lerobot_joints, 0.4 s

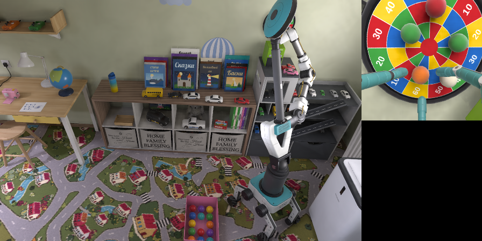R joints 152 53 -71 74 -142 82 34, 792 -526 1352, 82 -56 -11, -9 6 -99, 54, tips 0 -33 200, 29 17 200, -29 17 200. Torso joints 90. Base. Camera -675 1244 2213, 65 -37 -66, -51 -86 0
{"j1.pos": 151.7, "j2.pos": 53.2, "j3.pos": -71.4, "j4.pos": 74.4, "j5.pos": -142.5, "j6.pos": 81.6, "j7.pos": 34.2, "grip.pos": 31, "thumb_x.pos": 0.0, "thumb_y.pos": -33.3, "thumb_z.pos": 199.8, "index_x.pos": 29.2, "index_y.pos": 17.0, "index_z.pos": 199.6, "middle_x.pos": -28.9, "middle_y.pos": 17.2, "middle_z.pos": 199.7, "t1.pos": 90.4, "forward.pos": 0.0, "left.pos": 0.0, "turn_left.pos": 0.0}

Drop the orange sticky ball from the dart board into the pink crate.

{"j1.pos": 149.9, "j2.pos": 52.0, "j3.pos": -71.2, "j4.pos": 69.2, "j5.pos": -143.3, "j6.pos": 76.9, "j7.pos": 32.7, "grip.pos": 31, "thumb_x.pos": 0.0, "thumb_y.pos": -33.9, "thumb_z.pos": 199.7, "index_x.pos": 28.7, "index_y.pos": 16.9, "index_z.pos": 199.5, "middle_x.pos": -29.4, "middle_y.pos": 17.4, "middle_z.pos": 199.7, "t1.pos": 90.5, "forward.pos": 0.1, "left.pos": 0.0, "turn_left.pos": 0.0}
